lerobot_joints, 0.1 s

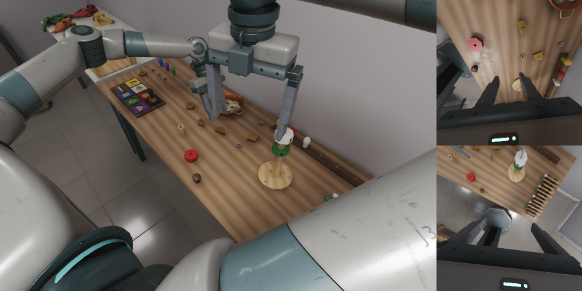R joints 130 42 -96 123 -55 92 -101, 428 -180 498, 0 0 -100, 0 -100 0, 128. L joints 91 24 -103 71 115 -69 113, 703 72 208, -11 -36 -93, 95 -31 0, 57. Torso joints 760. Base. Camera 113 -325 803, 56 39 -74, 52 -85 -5
{"right_j1.pos": 129.6, "right_j2.pos": 42.4, "right_j3.pos": -96.3, "right_j4.pos": 122.6, "right_j5.pos": -54.6, "right_j6.pos": 92.0, "right_j7.pos": -100.8, "right_grip.pos": 100, "left_j1.pos": 90.9, "left_j2.pos": 23.7, "left_j3.pos": -102.6, "left_j4.pos": 70.9, "left_j5.pos": 115.1, "left_j6.pos": -68.7, "left_j7.pos": 113.0, "left_grip.pos": 44, "t1.pos": 759.8, "forward.pos": 0.0, "left.pos": 0.0, "turn_left.pos": 0.0}

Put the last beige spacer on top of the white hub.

{"right_j1.pos": 129.6, "right_j2.pos": 42.4, "right_j3.pos": -96.3, "right_j4.pos": 122.6, "right_j5.pos": -54.6, "right_j6.pos": 92.0, "right_j7.pos": -100.7, "right_grip.pos": 100, "left_j1.pos": 88.5, "left_j2.pos": 30.8, "left_j3.pos": -102.7, "left_j4.pos": 71.0, "left_j5.pos": 114.7, "left_j6.pos": -69.5, "left_j7.pos": 105.9, "left_grip.pos": 41, "t1.pos": 760.0, "forward.pos": 0.0, "left.pos": 0.2, "turn_left.pos": 0.0}
